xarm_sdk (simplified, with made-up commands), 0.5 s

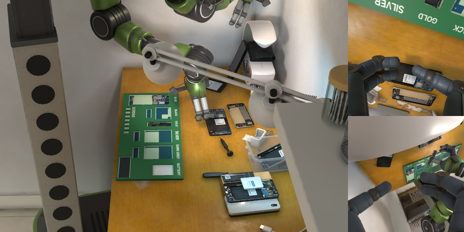R 540 140 241, -46 -21 -86, -27 -89 36, 44, tips 0 -32 130, 12 29 131, -12 30 131. L 357 -74 43, 10 -13 -99, 7 99 -12, 19, tips 0 18 129, 12 -18 131, -12 -17 131. Base. Camera -116 -1398 1054, 23 78 -58, 96 -28 0
right.set_servo_cartesian([540.3, 139.5, 241.1, 157.3, 20.9, -25.5])
right.set_gripper_position(298)
right.move_thumb(0.0, -31.6, 129.9)
right.move_index(11.5, 29.5, 130.7)
right.move_middle(-11.5, 30.0, 130.6)
left.set_servo_cartesian([357.2, -74.1, 43.4, -173.0, 6.1, 176.6])
left.set_gripper_position(126)
left.move_thumb(0.0, 18.2, 129.1)
left.move_index(11.5, -17.7, 130.7)
left.move_middle(-11.5, -17.5, 130.6)
base.move(0.0, 0.0, 0.0)

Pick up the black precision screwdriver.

right.set_servo_cartesian([540.9, 139.0, 239.5, 157.3, 21.0, -25.5])
right.set_gripper_position(300)
right.move_thumb(0.0, -31.4, 129.8)
right.move_index(11.5, 30.0, 130.1)
right.move_middle(-11.5, 29.9, 130.0)
left.set_servo_cartesian([378.0, -122.8, 39.8, -181.9, 0.3, 137.6])
left.move_thumb(0.0, 18.4, 129.2)
left.move_index(11.5, -17.5, 130.2)
left.move_middle(-11.5, -17.4, 130.7)
base.move(-0.1, 0.0, 0.0)
